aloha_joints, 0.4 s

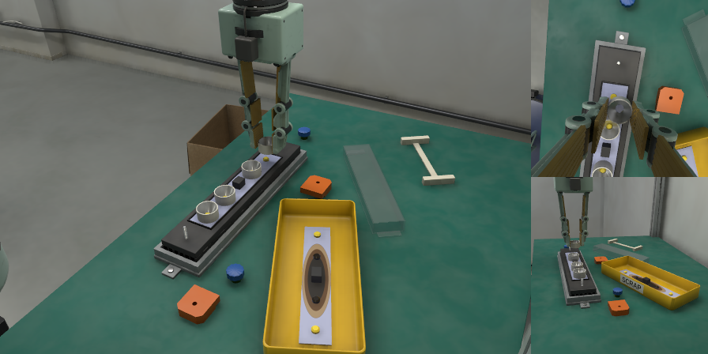R joints 49 40 120 -3 21 -46, 459 -499 101, -1 -1 -100, 0 -100 1, 35. Torso joints 166. Camera -242 -914 578, 70 42 -57, 49 -87 -4
[0.852, 0.696, 2.087, -0.051, 0.359, -0.800, 0.20, 0.166]

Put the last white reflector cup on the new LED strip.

[0.844, 0.706, 2.092, 0.011, 0.346, -0.843, 0.17, 0.166]
